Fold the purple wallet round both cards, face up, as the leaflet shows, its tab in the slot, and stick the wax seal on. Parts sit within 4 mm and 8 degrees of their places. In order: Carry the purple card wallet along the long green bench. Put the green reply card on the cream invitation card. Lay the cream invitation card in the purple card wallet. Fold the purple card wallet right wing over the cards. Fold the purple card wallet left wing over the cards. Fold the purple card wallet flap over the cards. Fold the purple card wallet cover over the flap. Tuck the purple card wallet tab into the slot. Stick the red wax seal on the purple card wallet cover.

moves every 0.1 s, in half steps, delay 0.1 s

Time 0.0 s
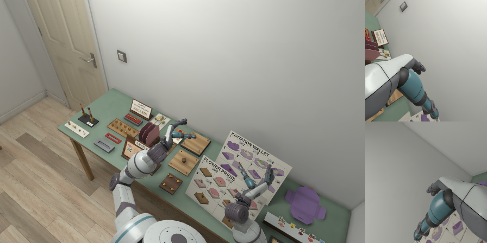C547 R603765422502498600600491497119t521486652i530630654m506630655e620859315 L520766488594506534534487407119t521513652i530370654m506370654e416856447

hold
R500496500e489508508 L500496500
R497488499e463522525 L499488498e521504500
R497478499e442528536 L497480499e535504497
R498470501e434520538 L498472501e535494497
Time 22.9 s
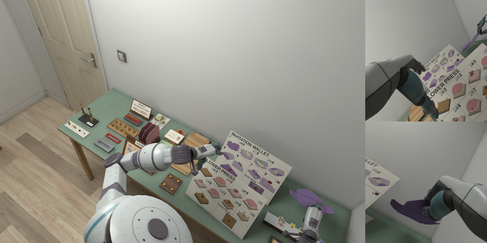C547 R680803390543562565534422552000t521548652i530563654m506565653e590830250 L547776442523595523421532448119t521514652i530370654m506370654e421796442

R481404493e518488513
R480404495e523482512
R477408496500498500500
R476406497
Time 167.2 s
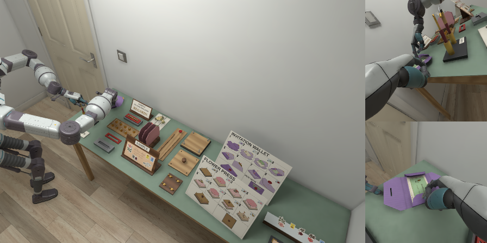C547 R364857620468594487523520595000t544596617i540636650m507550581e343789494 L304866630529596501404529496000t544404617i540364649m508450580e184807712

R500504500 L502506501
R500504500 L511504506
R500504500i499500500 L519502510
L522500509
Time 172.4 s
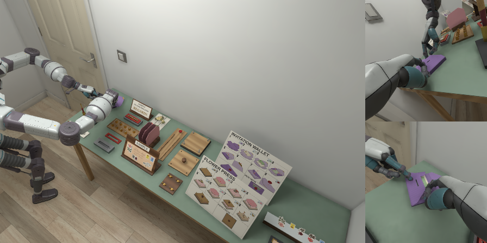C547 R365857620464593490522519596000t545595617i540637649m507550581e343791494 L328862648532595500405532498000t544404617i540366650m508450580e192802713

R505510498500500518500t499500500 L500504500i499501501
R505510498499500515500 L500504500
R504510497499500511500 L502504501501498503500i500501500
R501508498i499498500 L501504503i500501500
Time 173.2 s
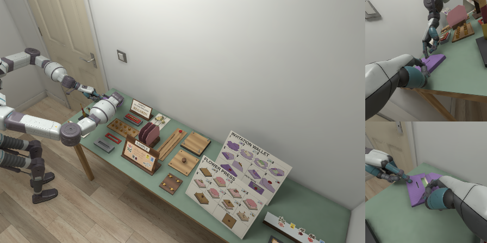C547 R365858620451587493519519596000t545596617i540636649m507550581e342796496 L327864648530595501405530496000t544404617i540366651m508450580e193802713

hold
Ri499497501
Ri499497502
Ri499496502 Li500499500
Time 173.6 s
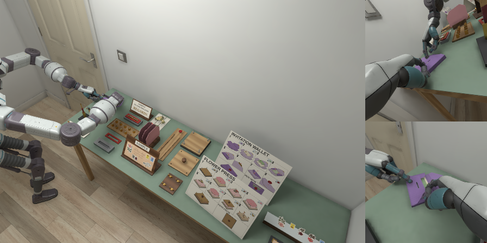C547 R366858620451587493519519596000t545596617i540636649m507550581e342796496 L327864648530595501405530496000t545404617i540365650m508450580e193802713

Ri499497502 L499502502
hold
hold
R500504500i499498501
R502490501497500501500e504486502
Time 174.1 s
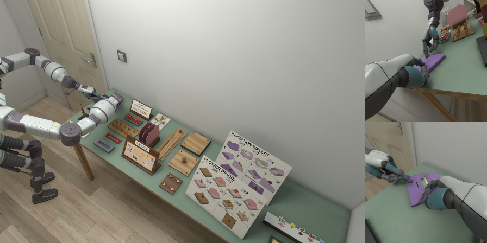C547 R366858620451587493519519596000t545596617i540636650m507550581e342796496 L327864648530595501405530496000t545404617i540364650m508450580e193802713

R503474504499500497500i499499500
R505464507498498486500 L500502500
R505462507495496475500i501502499
R505462507493496469500 L500502500i500501500
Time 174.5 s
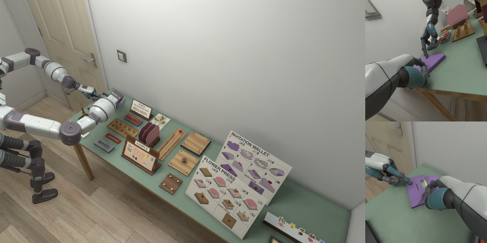C547 R366853620455589492520519596000t545596617i539634651m507550581e343792495 L327864648530595501405530496000t544404617i540363649m508450580e193802713

R505464507494496468500
R508464506494496468500e507454495
R508466506495496470500 L500502500
R503480506499498481500 L500504500
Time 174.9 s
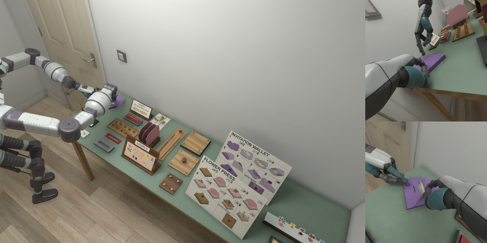C547 R369846621478597487522518596000t545596617i540636650m507550581e345783494 L327864648530595501405530496000t544404617i540363649m508450580e193802713

R499496502
Li500502501
hold
hold
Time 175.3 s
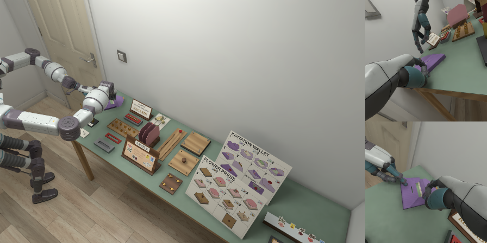C547 R369843622486598486522517596000t545596617i540636650m507550581e345780494 L327865648530595501405530496000t544404617i540363649m508450580e193802713

Rt500499501 Li500502501
Rt499486515i497499501m500499510
Rt494457533i494497502m500508541
Rt486425537i491495503m499539566
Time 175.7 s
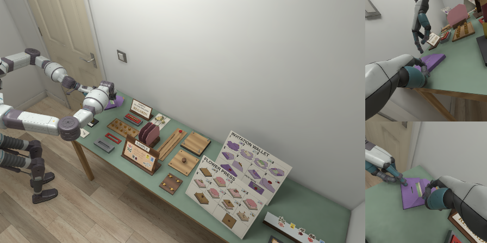C547 R369843622486598486522517596000t545593620i540636650m507549582e345780494 L327865648530595501405530496000t544404617i540363649m508450580e193802713

Rt482417523i493495503m498578560
Rt484436506m499571533 Li500502501
Rt489460495m500544507
Rt494480495m500516499
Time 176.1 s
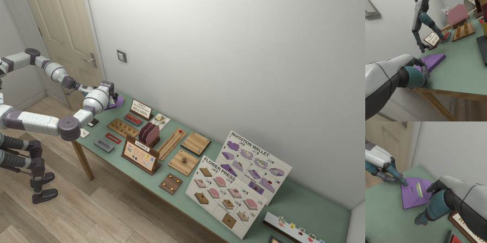C547 R369843622486598486522517596096t527506657i531630653m506615655e345780494 L327865648530595501405530496000t544404617i540364650m508450580e193802713

hold
hold
L500502500i500502500
R501500503498502499500t500507501i499497500m500496500
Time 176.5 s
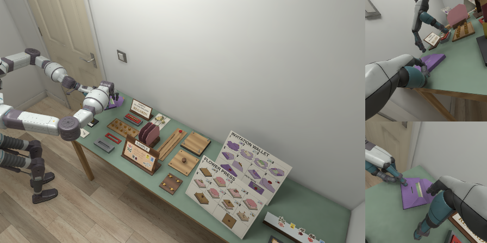C547 R369843622486598486522517596119t521487652i530628654m506630655e345780494 L327865648530595501405530496000t544404617i540364650m508450580e193802713

R503500506498506499500t500511501i499493500m500493500
R504498513498510499500t500513501i500491500m500490500
R508498520496516498500t500512500i500493499m500489500 L500502500
R510498523496522498500t500511500i500493499m500489500
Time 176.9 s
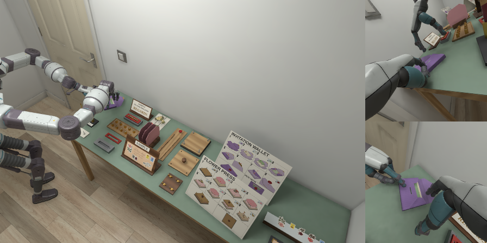C547 R370843623485598486526518595104t521497653i529620655m506624654e345779496 L327865648530595501405530496000t544404617i540364649m508450580e193803713

R511500526496524498500t500511500i500492500m500489500
R512500529495524497500t500511500i500490500m500489500 L500502500
R511498531495524497500t500511500i500489500m500489500e504482536
R511496531495524497500t500510500i500489500m500489500 Li500502501
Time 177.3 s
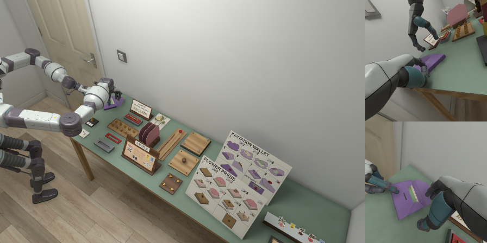C547 R372843629484598485543521588078t521511653i530610655m506610654e346778502 L327865648530595501405530496000t544404617i540364649m508450580e193803713

R512496529495524497500t500510500i500489500m500489500
R509496530496524498500t500508500i500489500m500489500
R511498526496526498500t500508500i500489500m500489500 L500502500
R510500528496524495500t500508500i500489500m500489500 Li499502501
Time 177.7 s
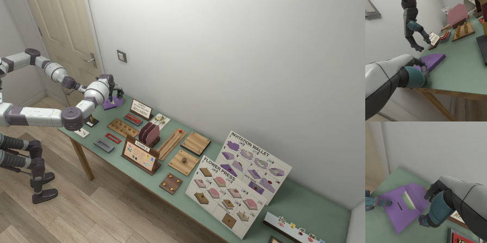C547 R374842636482597484558523578052t521523653i530596655m506596655e346775510 L327865648530595501405530496000t544404617i540364650m508450580e193803713

R512498529496524495500t500509500i500490500m500490500
R510498528496522498500t500502500i500495500m500495500 L500502500
R511500526496520498500t500503500i500496500m500497500e497490541
R514504521496516498500e497490537 Li500501501
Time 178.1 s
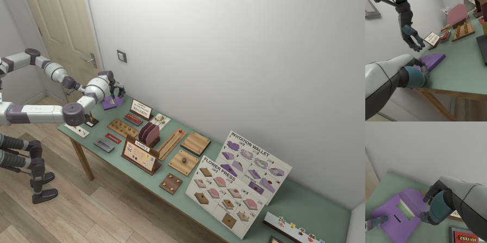C547 R377842642480597485572525565032t521531653i529583655m506583655e346774519 L327865648530595501405530496000t545404617i540364650m508450580e193803713

R514504516496510498500t501510498i500493499m500496499
R515508510498506499500t500502500i501500500m500499500
R515510510501502498500i500501500 Li500501500
R517512507 Li501500500
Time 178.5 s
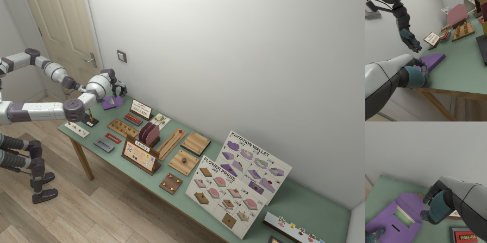C547 R380843645479597484577526558023t522537652i530579654m506581654e345773526 L327865648530595501405530496000t544404617i540364650m508450580e193803713

R517512507i500501500
R517512507 L500502500i500501500
R514512507 Li500500499
R512512506
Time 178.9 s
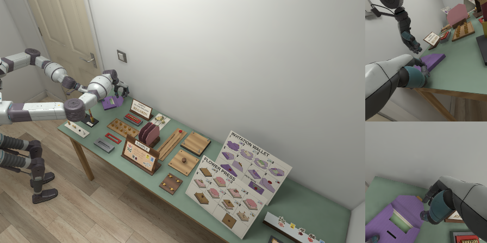C547 R383845647480597485578525558027t522534653i530582655m506582655e344775528 L327865648530595501405530496000t544404617i540363650m508450580e193803713

R512512506 Li500502500
R511512506
R512512504 L500502500i500503501
R509512505 Li499503502
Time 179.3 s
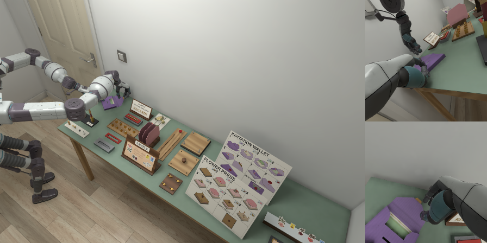C547 R386848648480597485578525558027t522534653i530582655m506582655e344776531 L327865648530595501405530496000t544404617i540363649m508450580e193803713

R507512504 Li499504502
R505510503 Li499503502
R504508502
R502506501 Li500503501
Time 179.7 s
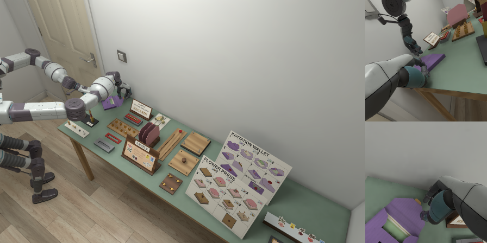C547 R388850649480597485578525558027t522534653i530582655m506582655e343778532 L327865648530595501405530496000t544404617i540364650m508450580e193803713

R500504500
hold
hold
R500502500
R502506501
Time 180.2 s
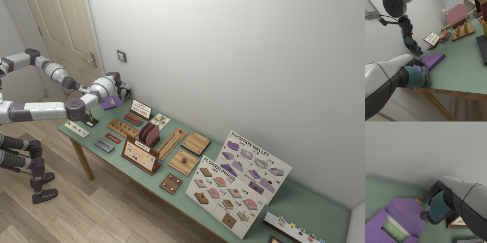C547 R388851649480597485578525558027t522534653i530582655m506582655e343778532 L327865648530595501405530496000t544404617i540364650m508450580e193803713

R502510501500498500500
R502512501
R502512501500498500500
R502510501e499498502
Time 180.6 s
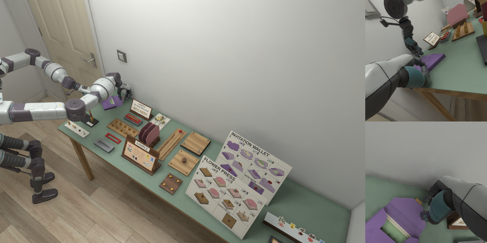C547 R388853649480597485577525558027t522534653i530582655m506582655e343780533 L327865648530595501405530496000t544404617i540364650m508450580e193803713

R500510500
R500510500
R498512499
R500508500
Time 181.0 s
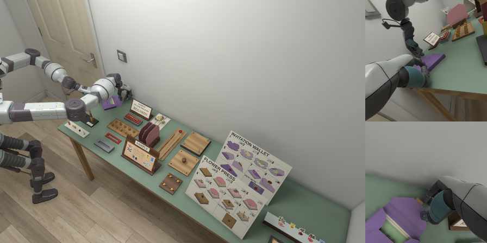C547 R388855649480597485577525559027t522534653i530582655m506582655e343780533 L327865648530595501405530496000t544404617i540364650m508450580e193803713

R500508500
R500508500
R502506501
R502506501
